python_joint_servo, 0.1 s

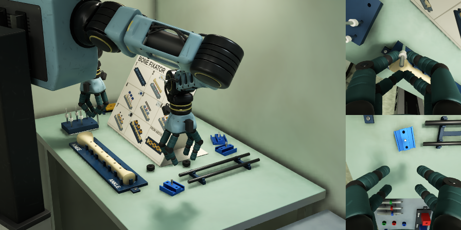R joints 42 83 -82 136 -125 68 -102, 273 -277 141, 0 0 -100, 95 -31 0, 43, tips 19 -29 131, 19 30 132, -19 29 131, -19 -29 131. L joints 82 52 -118 112 -111 61 -5, 383 211 115, 1 0 -100, 31 -95 0, 7, tips 18 11 130, 19 -13 131, -19 -6 128, -19 6 128. Torso joints 907. Base. Camera -747 -1120 795, 71 60 -37, 65 -76 0
right.servo_j([0.734, 1.447, -1.440, 2.382, -2.179, 1.185, -1.776])
right.gripper.move(0.043)
right.move_thumb(0.019, -0.029, 0.131)
right.move_index(0.019, 0.030, 0.132)
right.move_middle(-0.019, 0.029, 0.131)
right.move_ring(-0.019, -0.029, 0.131)
left.servo_j([1.423, 0.915, -2.062, 1.963, -1.933, 1.057, -0.088])
left.gripper.move(0.007)
left.move_thumb(0.018, 0.011, 0.130)
left.move_index(0.019, -0.013, 0.131)
left.move_middle(-0.019, -0.006, 0.128)
left.move_ring(-0.019, 0.006, 0.128)
torso.move(0.907)
base.move(0.000, 0.000, 0.000)

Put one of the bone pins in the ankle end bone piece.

right.servo_j([0.733, 1.446, -1.441, 2.380, -2.181, 1.183, -1.776])
left.servo_j([1.411, 0.756, -2.087, 2.047, -2.002, 1.086, -0.115])
left.gripper.move(0.000)
left.move_thumb(0.018, -0.002, 0.125)
left.move_index(0.019, 0.007, 0.121)
left.move_middle(-0.019, 0.005, 0.123)
left.move_ring(-0.019, -0.005, 0.123)
